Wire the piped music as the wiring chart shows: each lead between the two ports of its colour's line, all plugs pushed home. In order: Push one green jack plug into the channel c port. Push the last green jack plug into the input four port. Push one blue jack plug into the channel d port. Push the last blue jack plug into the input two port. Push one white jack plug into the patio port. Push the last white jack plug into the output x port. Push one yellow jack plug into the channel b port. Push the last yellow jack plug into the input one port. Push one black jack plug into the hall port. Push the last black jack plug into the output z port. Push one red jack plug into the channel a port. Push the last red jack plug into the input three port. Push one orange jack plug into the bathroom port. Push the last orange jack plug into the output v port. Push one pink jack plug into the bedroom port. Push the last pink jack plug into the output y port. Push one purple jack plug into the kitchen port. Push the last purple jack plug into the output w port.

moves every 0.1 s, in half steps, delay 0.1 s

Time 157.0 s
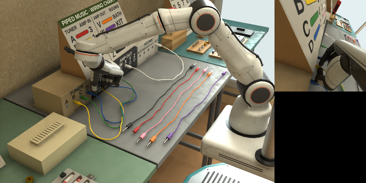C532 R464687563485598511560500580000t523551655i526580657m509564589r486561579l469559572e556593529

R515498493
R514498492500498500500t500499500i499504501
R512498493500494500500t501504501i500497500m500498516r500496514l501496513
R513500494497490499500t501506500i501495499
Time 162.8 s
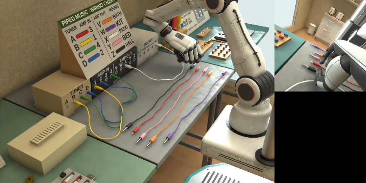C532 R567689631527596503582479447007t524546654i525588657m508561605r486557594l469555585e579590570

R501498497
hold
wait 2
R510514505
R516528511
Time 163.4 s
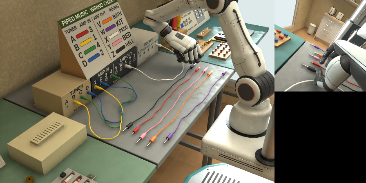C532 R567689630527596503582479447007t524546654i525588657m508561605r486557594l469555585e579590570

R516536511500498500500
R514532508
R509526504
R503518501
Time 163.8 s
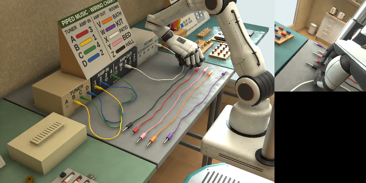C532 R570696633527596503582479447007t524546654i525588657m508561605r486557594l469555585e578592573

R501510497
Rt500503501i500495500
hold
R503508498i500495500
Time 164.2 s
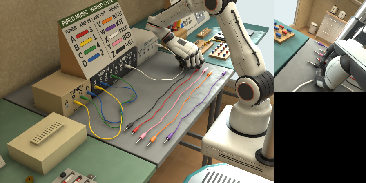C532 R570698633526597505583480447003t525549654i525585657m508561605r486557594l469555585e579592573

Rt500503501i501494500
hold
Ri500498499
Rt499501500i500496498m500501500r500500499l501500499
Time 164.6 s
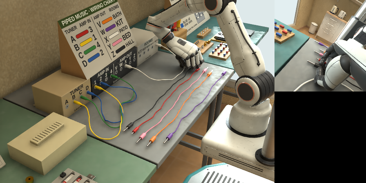C532 R570698633526597505583480447000t525551654i526581658m508561605r486557594l469555585e579592573

Rt500503499i501494497m500500496r500500496l501501497
Rt500506498i501491496m500500495l501501496
Rm500500495r500500496l501501496
Rm500500495r500500496l501501496
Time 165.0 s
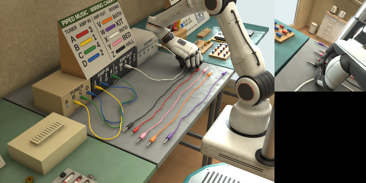C532 R570698633526597504583480447000t525551653i526579657m509562601r486557590l470556581e579592573

Ri501493496m500500496r500500496
Rm500500496r500501496l500501497
Rm500500496r500501496l500501497
Rm500500496r500501496l500501497
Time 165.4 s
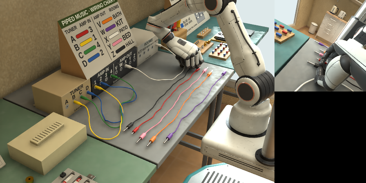C532 R570698633526597504583480447000t525551653i526579656m509562596r486557586l470557577e579592573

R502498496t501510497i502490495m500501496r500501497l500501497
R500480493t501512496i502488494r499501497l500501497
R495464496499490498500t501512495m500502498r499502498
R488458503500472500500t501511496i502489495
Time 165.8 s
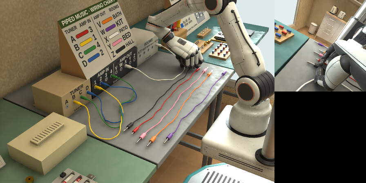C532 R570695633526596504583480448000t524551654i526579657m509563590r486558581l469559573e579590571

R483464511500456500500t501512495i502488494m500501499r500502499
R482470516500448500500i503487493r500502499
R480476522503444501500
R480480522503442501500
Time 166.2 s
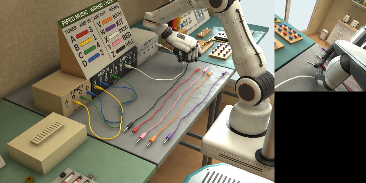C532 R566689636523597512596480478000t524551655i527579657m509564589r486561580l469559572e582585563

R480482522501442502500
R482486523501442502500
R482488523502442503500
R483488522502442503500
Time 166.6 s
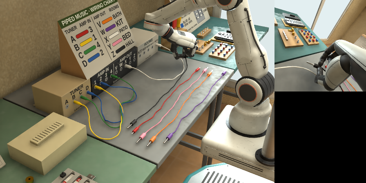C532 R561686642514597520596481521000t524551655i528578657m509564589r486561580l469559572e588580554

R482486523501442502500
R482486523501442502500t503513494
R483486522501446502500
R485486521502452503500
